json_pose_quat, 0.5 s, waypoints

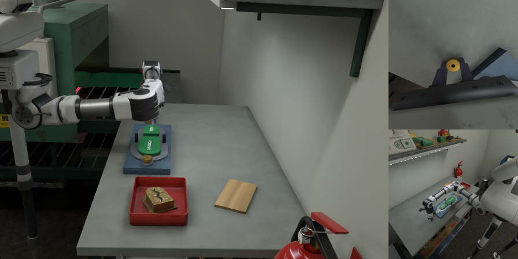R 599 322 15, 0 0 -100, 78 -63 0, 29. Base. Camera 685 -1203 607, 6 92 -38, 100 -4 5
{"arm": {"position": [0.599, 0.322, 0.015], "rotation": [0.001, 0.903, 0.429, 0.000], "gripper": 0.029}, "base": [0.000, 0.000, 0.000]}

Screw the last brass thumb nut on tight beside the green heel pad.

{"arm": {"position": [0.601, 0.312, 0.070], "gripper": 0.015}}
